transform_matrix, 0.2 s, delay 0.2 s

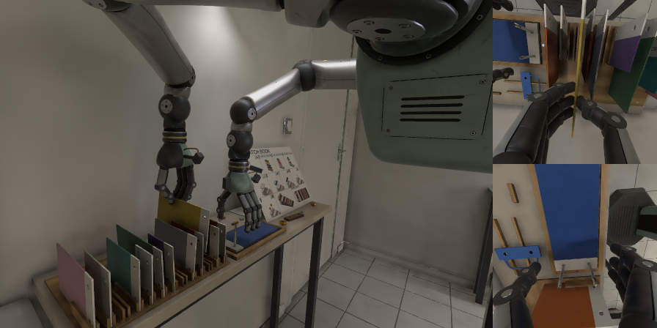R 487 -29 899, 0 2 -100, -100 -1 0, 108, tips 0 -64 145, 23 62 147, 0 62 147, -23 62 147. L 564 130 977, 1 -1 -100, -2 100 -1, 0, tips 0 9 144, 23 -6 147, 0 -6 146, -23 -6 146. Base. Camera 28 496 1166, 63 -77 -14, -77 -64 5
right matrix: 0.012 -1.000 -0.005 0.487 -1.000 -0.012 0.020 -0.029 -0.021 0.004 -1.000 0.899; gripper: 0.108; thumb: 0.000 -0.064 0.145; index: 0.023 0.062 0.147; middle: 0.000 0.062 0.147; ring: -0.023 0.062 0.147
left matrix: -1.000 -0.016 0.005 0.564 -0.016 1.000 -0.010 0.130 -0.005 -0.010 -1.000 0.977; gripper: 0.000; thumb: 0.000 0.009 0.144; index: 0.023 -0.006 0.147; middle: 0.000 -0.006 0.146; ring: -0.023 -0.006 0.146
base: 0.000 0.000 0.000

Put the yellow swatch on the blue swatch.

right matrix: 0.012 -1.000 -0.007 0.486 -1.000 -0.012 0.007 -0.031 -0.007 0.007 -1.000 0.902
left matrix: -1.000 -0.016 -0.005 0.563 -0.016 1.000 -0.023 0.128 0.006 -0.022 -1.000 1.047; thumb: 0.000 -0.013 0.132; index: 0.023 0.008 0.141; middle: 0.000 0.003 0.141; ring: -0.023 0.007 0.140
